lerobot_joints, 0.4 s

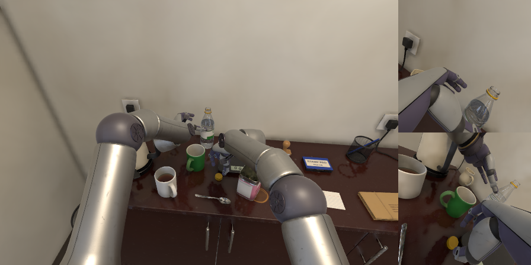R joints -31 75 49 -4 32 -22, 647 166 68, 0 0 -100, 61 79 0, 23, tips 16 20 137, 25 82 138, 5 37 99, -11 30 88. L joints 6 51 81 14 -24 40, 780 314 159, 73 -51 -46, -58 -81 -1, 90, tips 17 2 137, 27 -104 138, 5 -105 138, -17 -105 134. Camera 51 30 726, 73 27 -62, 35 -94 0
{"right_j1.pos": -31.1, "right_j2.pos": 74.7, "right_j3.pos": 49.5, "right_j4.pos": -4.5, "right_j5.pos": 31.7, "right_j6.pos": -21.8, "right_grip.pos": 22, "right_thumb_x.pos": 16.3, "right_thumb_y.pos": 20.0, "right_thumb_z.pos": 137.3, "right_index_x.pos": 25.3, "right_index_y.pos": 81.9, "right_index_z.pos": 138.2, "right_middle_x.pos": 5.5, "right_middle_y.pos": 36.6, "right_middle_z.pos": 98.6, "right_ring_x.pos": -10.9, "right_ring_y.pos": 30.4, "right_ring_z.pos": 88.0, "left_j1.pos": 6.1, "left_j2.pos": 51.1, "left_j3.pos": 80.7, "left_j4.pos": 13.7, "left_j5.pos": -24.5, "left_j6.pos": 40.4, "left_grip.pos": 85, "left_thumb_x.pos": 16.6, "left_thumb_y.pos": 1.7, "left_thumb_z.pos": 136.6, "left_index_x.pos": 27.3, "left_index_y.pos": -104.1, "left_index_z.pos": 138.4, "left_middle_x.pos": 5.5, "left_middle_y.pos": -104.9, "left_middle_z.pos": 137.9, "left_ring_x.pos": -16.6, "left_ring_y.pos": -105.0, "left_ring_z.pos": 133.8}

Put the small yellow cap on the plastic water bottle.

{"right_j1.pos": -30.4, "right_j2.pos": 77.3, "right_j3.pos": 48.5, "right_j4.pos": -4.2, "right_j5.pos": 30.1, "right_j6.pos": -22.6, "right_grip.pos": 21, "right_thumb_x.pos": 16.1, "right_thumb_y.pos": 20.1, "right_thumb_z.pos": 137.3, "right_index_x.pos": 25.6, "right_index_y.pos": 81.8, "right_index_z.pos": 138.7, "right_middle_x.pos": 5.5, "right_middle_y.pos": 36.7, "right_middle_z.pos": 98.0, "right_ring_x.pos": -10.9, "right_ring_y.pos": 30.7, "right_ring_z.pos": 87.4, "left_j1.pos": 6.3, "left_j2.pos": 51.7, "left_j3.pos": 80.9, "left_j4.pos": 12.9, "left_j5.pos": -25.1, "left_j6.pos": 41.3, "left_grip.pos": 85, "left_thumb_x.pos": 16.7, "left_thumb_y.pos": 1.8, "left_thumb_z.pos": 137.3, "left_index_x.pos": 27.4, "left_index_y.pos": -104.1, "left_index_z.pos": 138.4, "left_middle_x.pos": 5.5, "left_middle_y.pos": -105.1, "left_middle_z.pos": 137.9, "left_ring_x.pos": -17.1, "left_ring_y.pos": -104.7, "left_ring_z.pos": 133.8}
